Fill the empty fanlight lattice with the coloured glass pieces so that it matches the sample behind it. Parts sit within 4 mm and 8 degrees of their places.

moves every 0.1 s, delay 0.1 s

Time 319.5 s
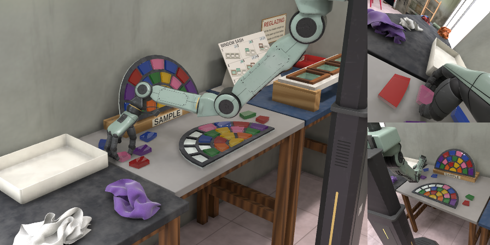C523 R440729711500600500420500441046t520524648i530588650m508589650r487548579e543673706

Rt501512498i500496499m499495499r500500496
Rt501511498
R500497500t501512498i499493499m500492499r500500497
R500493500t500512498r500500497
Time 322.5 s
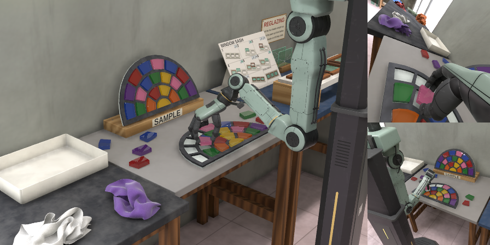C523 R522722732495600499401495484043t520525648i531587650m508587650r487552568e607696682

R500506500
R500510499
R499509499
R500506500500499499500
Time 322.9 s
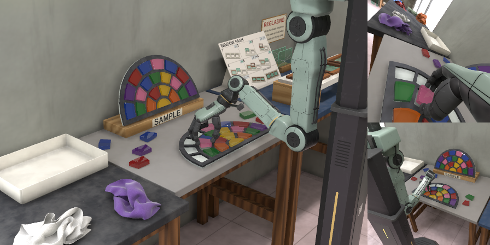C523 R522724732495600499401495484043t520525648i531587650m508587650r487552568e608696681

R501503501500499498500
R502500501500500497500
hold
R501500500
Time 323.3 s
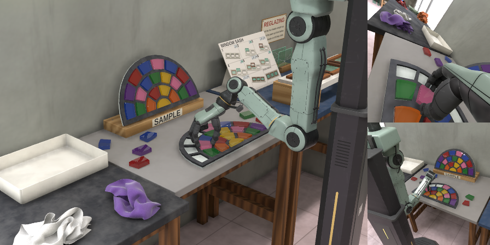C523 R523726732498600499401498484042t520526648i531587650m508587650r487552568e607696682

hold
hold
R501501500t500506499i499497499m500496499
Rt500499500i500499500m500499500
R501502500i500501500m500501500
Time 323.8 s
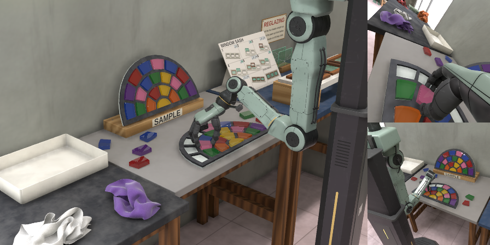C523 R523726732498600499401498484043t520526648i531588650m508588650r487552568e607696682

R501501500
R501496500t500498500m500500499
R501491500500500500500t500497500i500501500m500500499
R501486500t500493500i500504500m500504500r500500501
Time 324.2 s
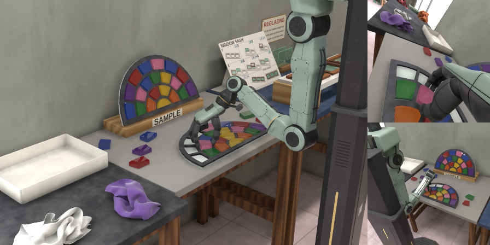C523 R523725732499600499401498484046t520524648i531589650m508589650r487552568e607696682

R499483500t500491500i500508500m500508500r500498505
R492479503500497500500t500489500i500510500m500510500r500499506
R484477507500494499500t500489500i500511500m500511500r500499506
R472479512500490499500t500489500i500511500m500511500r500499506
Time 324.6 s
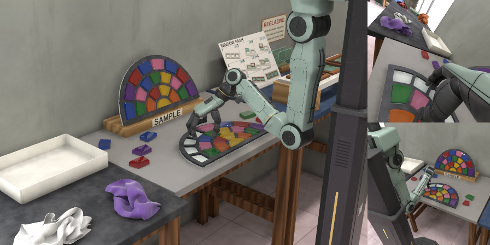C523 R521716733498600500402498481065t520514648i531599650m508598649r487551573e604696685

R462483517500486500500t500489500i500511500m500511500r500498505
R455488520500484500500t500489500i500510500m500511500r500498504
R451493521500482500500
R452496520500482500500
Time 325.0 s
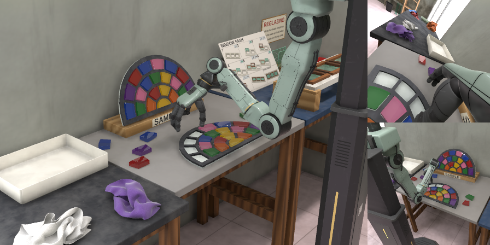C523 R504710741500600500409500460093t520500648i531612650m508612650r487549579e587693702

R456499519500484500500r500500501
R459501518500485501500
R463503516500487501500
R467506514501488501500
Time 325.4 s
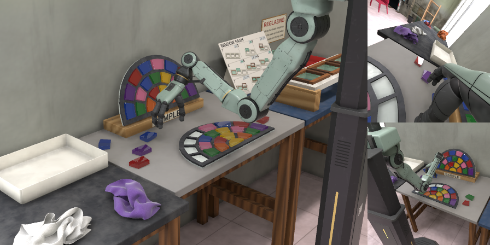C523 R484710749501600499422500438097t520498648i531614650m508614650r487548580e567683718

R469508513501489501500
R470508513501490501500
R473510512501490501500
R476513511500491501500
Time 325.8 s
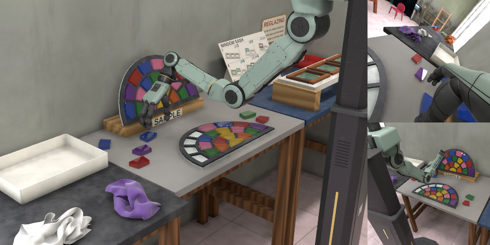C523 R471713755501600500434500425097t520498648i531614650m508614650r487548580e553672727

R481514509500493501500
R487514505501496501500
R493513503501498501500
R498509501
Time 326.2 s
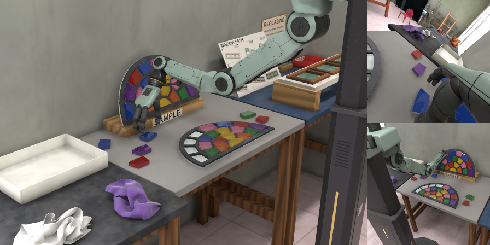C523 R463719759501600499441500419097t520498648i531614650m508614650r487548580e544661733

R500504501
hold
hold
hold
R500512500t500504500i500498500m500497500
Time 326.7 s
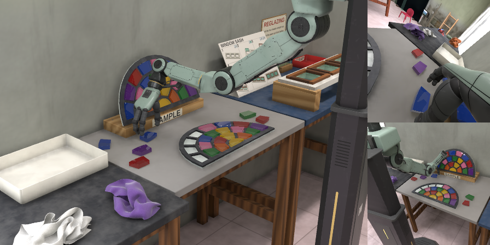C523 R463721759500600500441500419097t520498648i531614650m508614650r487548580e544660734

R500522500500499500500t500508500i500495500m500493500
R500520500t500511500i500492500m500490500
R499511501t500511500i500490500m500489500
R500505500t500511500i500489500m500489500
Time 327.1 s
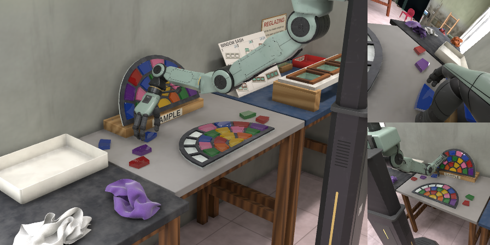C523 R463728759500600500442500419084t520505648i531609650m508608650r487548580e543659734

Rt500505500i500489500m500490500
Rt500504500i500496500m500495500
Rt500501500i499500500m499500500
Rt500509500i499499500m500499500r500500498
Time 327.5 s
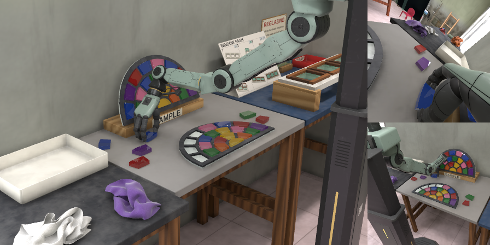C523 R463729759500600500442500419067t520512649i531599650m508596650r487548580e543659734

R500497500t500514499i499496499m500496499r500500496
R500493500t500515499i500494499m500495499
R500485500t501514499i500491500m500492499r500500496
R501479499500501500500t501514499i500491500r500500497
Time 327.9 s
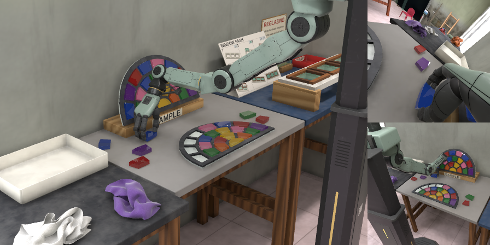C523 R463728759500600500442500419065t519515649i530600650m508597650r487548577e543659734

R504477496500505500500r500500497
R508479492500508500500r500501497
R512484489500512500500
R515488486499515499500r500501497
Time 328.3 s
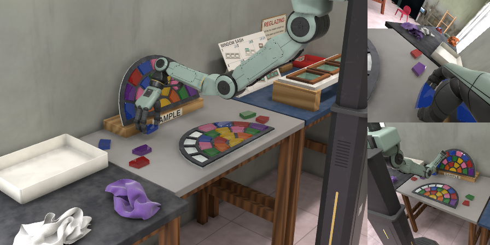C523 R465718757500600501435500424064t520515649i531599650m508597650r487549572e550669729

R516491485499516499500
R517492484499517499500r500501497
R519493482499519499500
R521494480499521500500
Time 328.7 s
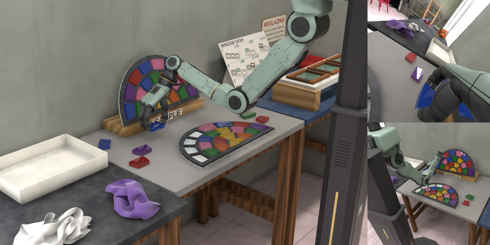C523 R471714751501600500419500441064t520515649i531599650m508597650r487550570e558677722

R523495478499524500500r500501499
R525496476499526499500
R527497474499527499500
R529498473498529499500
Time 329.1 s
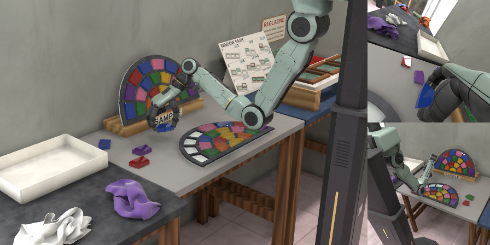C523 R481711741500600498403500474064t520515649i531599650m508597650r487551568e573688708

R530499471498531500500
R531501470499532500500
R530502471499531499500
R529503472499530499500
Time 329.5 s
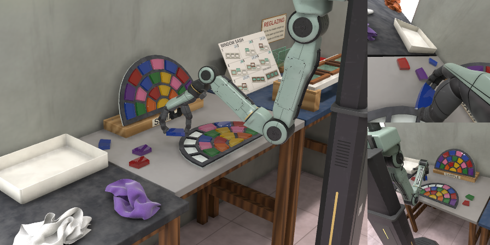C523 R494711728499600496402499521064t520515649i531599650m508597650r487551568e592695692

R528505474499529500500
R526508475499528500500
R525509475498526500500
R523511478499523500500
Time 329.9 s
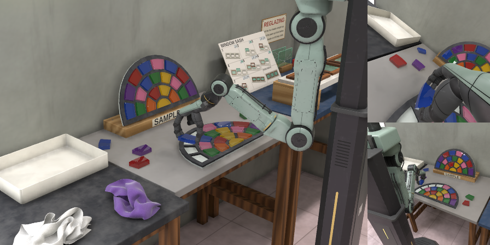C523 R507713716496600496422500562064t520515649i531599650m508597650r487551568e609696684

R520514482499520500500
R514514487499515500500
R508514492499509499500
R503511495499504499500
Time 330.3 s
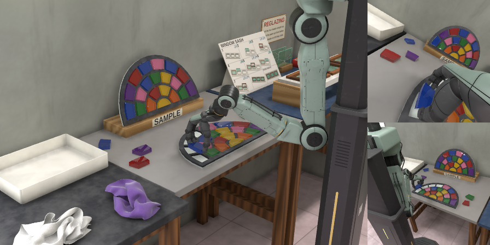C523 R515719708494600497444499583064t520515649i531599650m508597650r487551568e619695684

R501506498
hold
R500501500
R500500500
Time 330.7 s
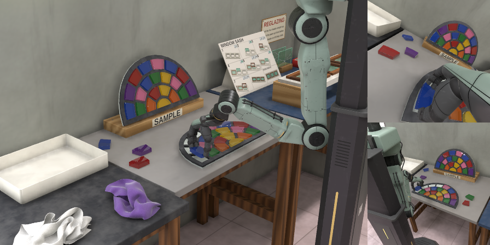C523 R516722707494600496447500585064t520515649i531599650m508597650r487551568e620695685

hold
hold
R500504500
R500509500
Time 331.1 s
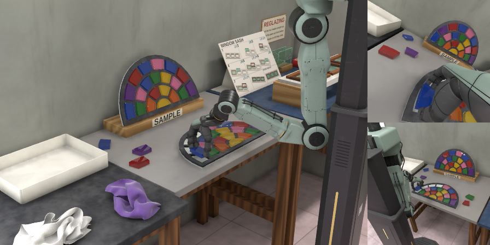C523 R516722707494600496447500585064t520515649i531599650m508597650r487551568e620695685

R500510500
R500507500
R501504500501500499500
R502501501502500497500
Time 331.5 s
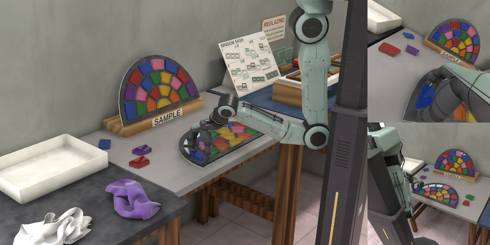C523 R516726707495600496447500585064t520515649i531599650m508597650r487551568e621695685

R500500500503500496500
R499500499504500495500
hold
R499499500501500499500
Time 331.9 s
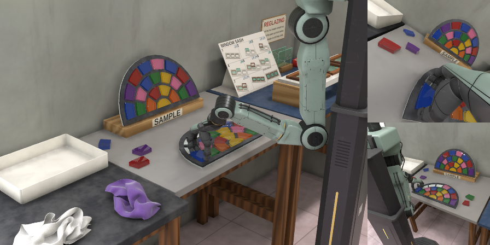C523 R516726707501600501447500585064t520515649i531599650m508597650r487551568e618696685

hold
hold
R501500500t501514499i499493500
R501501500t501506500i500497500m500497500
R501501500t500499500i501500500m500501500
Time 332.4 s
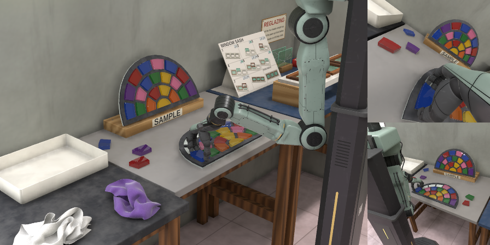C523 R516726707501600501447500585064t520515649i531599650m508597650r487551568e617696685

R501499500i500501500
R501495500m500501500
R500490500t500499500i499501500m500501500
R500486500t500496500i500504500m500505500r500498504
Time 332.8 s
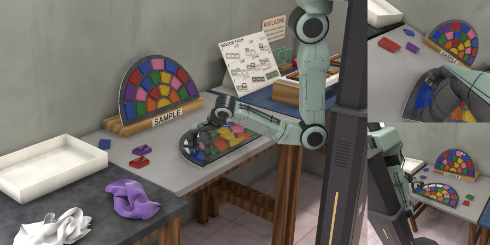C523 R517726707501600501447500585067t520513649i531600650m508598650r487551568e618696685

R499483500t500493500i500507500m500508500r500497507
R494480499500499500500r500497508
R486477498500498500500i500502500r500499507
R472479495500497499500r500500505
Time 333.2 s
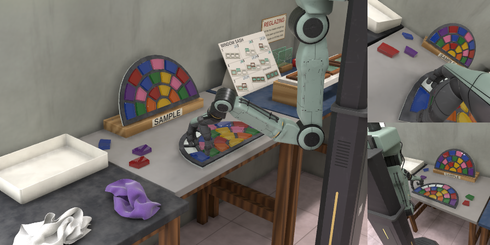C523 R516718707501600501447499585079t520508649i531606650m509605650r487548574e614696685

R459482493500495500500t500499500
R450487491500494500500
R445492490499493500500r500500501
R443497490499493501500
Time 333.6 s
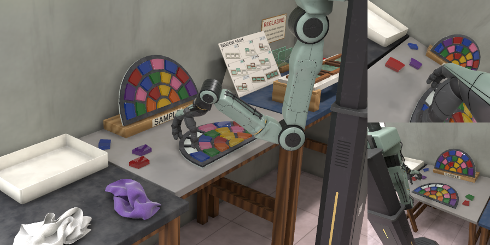C523 R499710704501600501441500581081t520506649i531606650m509606650r487548579e595696685

R443502490500493501500
R444508490500493501500
R446513490500493502500
R456516493500494502500
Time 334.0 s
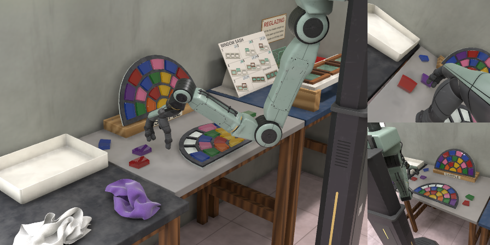C523 R474711700502600501433501574081t520506649i531606650m509606650r487548580e574692684

R469518495499496502500
R482517497499498502500
R492514498
R497510499
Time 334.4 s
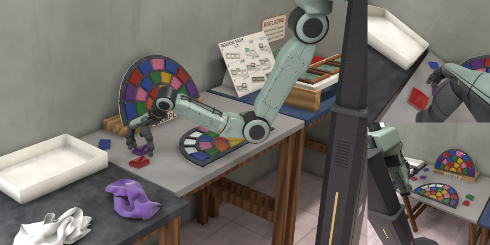C523 R458719698501600500428500569081t520506649i531606650m509606650r487548580e565688683

R500506500
hold
hold
R500500500
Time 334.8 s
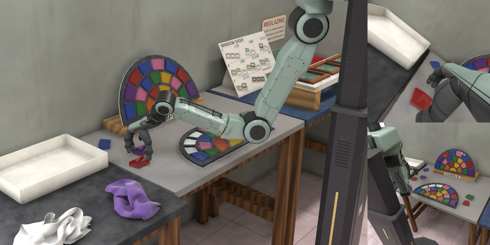C523 R458721698500600500428500569081t520506649i531606650m509606650r487548580e565689683

hold
R500502500t500501500m500498500
R500512500t500505500i500497500m500495500
R500521499t500508500i500493500m500491500
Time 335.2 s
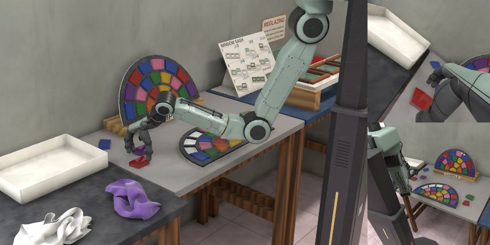C523 R458722698500600500428500569080t520506649i531606650m509605650r487548580e565689683

R500519499t500511500i500490500m500490500
R501512500t500511500i500489500m500489500
Rt500510500i500489500m500489500
Rt500509500i500489500m500489500
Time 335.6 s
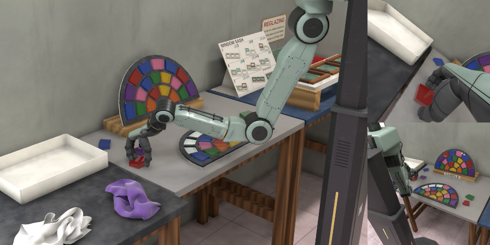C523 R458729698500600500428500569056t520518649i531594650m508592650r487548580e567689683

Rt500509500i500494500m500494500
R500500500t499498500i500494500m500501500
Rt500502499i500497499m500497498r500500499
R500498500t500508498i499495498m499494497r500500497
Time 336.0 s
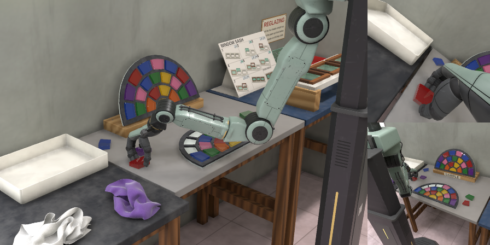C523 R458729698500600500428500569046t520522649i531586651m509587651r487548580e567689683

R500493500t501515497i499494498m499492497r500500496
R500485500t501514498i499495499m500494499
R501479501t501514498i500494499m500493499r500500496
R505474505500498500500
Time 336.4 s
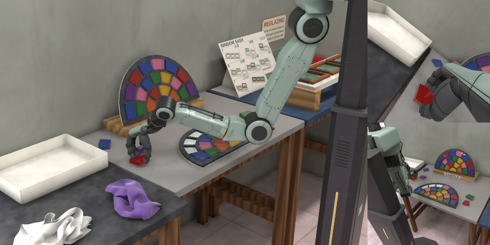C523 R458725698500600500428500569043t520524648i531586650m508585650r487548576e567689683

R512474512500495500500m500492498r500500497
R523477524500491500500i499493499r500501497
R533481534501488500500
R541486541501486501500r500501497
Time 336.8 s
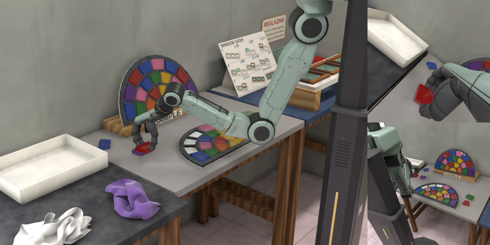C523 R466714705499600501421499562043t520524649i531585650m509585650r487549571e570691686

R544491544501484501500
R542496543500484500500r500501498
R539499540500486500500
R537503538501487501500r500502498
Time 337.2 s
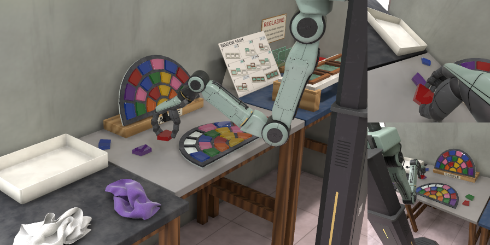C523 R485711724497600501409497541043t520523649i531585650m509585650r487550569e586695690

R535506536501487501500
R534509535501488500500
R530512531501489500500
R524516525500491500500
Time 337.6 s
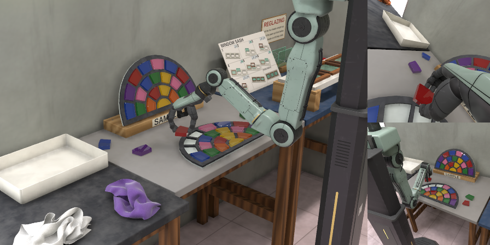C523 R500714739495600501403495523043t520523649i531585650m509585650r487552567e596696691

R516516516500494500500
R509514509
R504510504501499499500
R501505501
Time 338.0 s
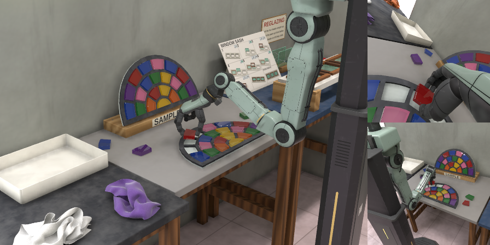C523 R507721745495600501401495515043t520523649i531585650m509585650r487552567e599696690

hold
hold
hold
R499506499
R498511499501500499500
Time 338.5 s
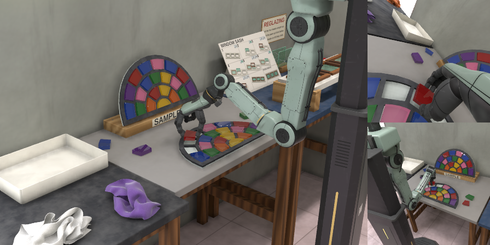C523 R507721746495600501401495515043t520523649i531585650m509585650r487552567e599696690

R498510500
R499506500
R501503500500500498500
R503501500500500497500
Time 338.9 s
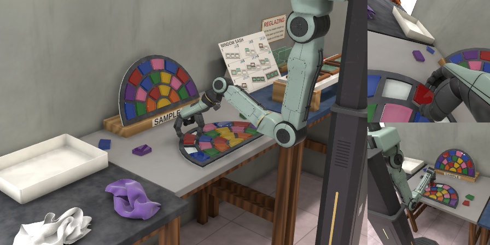C523 R506726745496600502401496514043t520523649i531585650m509585650r487552567e599696690

R502500500500500498500
hold
hold
R501500499t500506499i500497499m500496499
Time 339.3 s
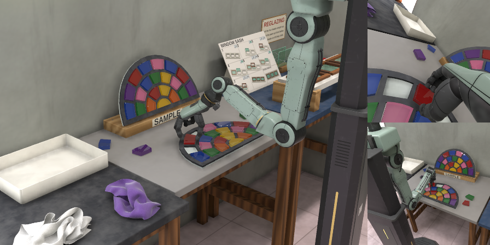C523 R507726745499600502401499514043t520524649i531586650m509585650r487552567e599696690

R501501499t500499500i500499500m500499500
Ri500501500m500501500
Rt500499500
R502496500t500498500i500501500m500500499
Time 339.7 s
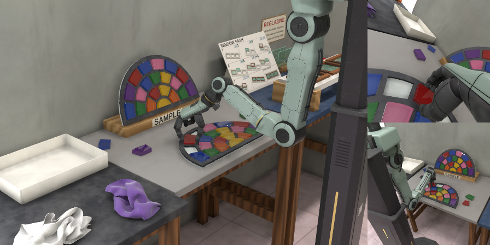C523 R507726745499600502401499514045t520524648i531587650m509587651r487552567e599696690

R501491500t500497500m500500499
R500486500t500493500i500505499m500504499r500500501
R499482500t500492500i500508500m500510500r500498506
R493478497500502500500t500490500i500511500m500512500r500497508
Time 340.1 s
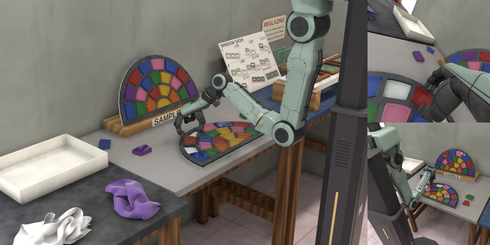C523 R507721745499600502401499515052t520519648i531590650m509590649r487552568e598696691

R485475493499506499500t500490500i500511500m500511500r500497508
R471477487499511499500t500494500r500499506
R458482482500515500500r500500504
R449489478500518500500r500500503
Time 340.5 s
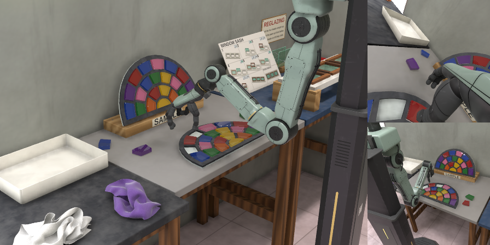C523 R497711741500600501404500527074t519509648i531603650m509602650r487548577e592695694

R445496475499520500500m499501500
R443503474500521501500
R443510475500520501500
R453516479500517501500
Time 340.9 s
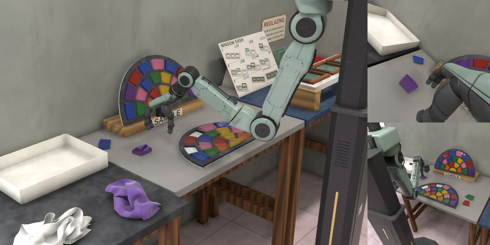C523 R473711731501600500417500555075t519509648i531603650m508603650r487548580e576692695

R465519485500513501500
R479519491500508501500
R490516496
R497512499500501501500
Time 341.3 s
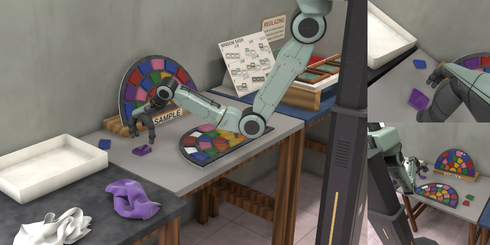C523 R459718725501600500427501569076t519509648i531603650m508603650r487548580e564688693

R500507500
hold
hold
R500500500
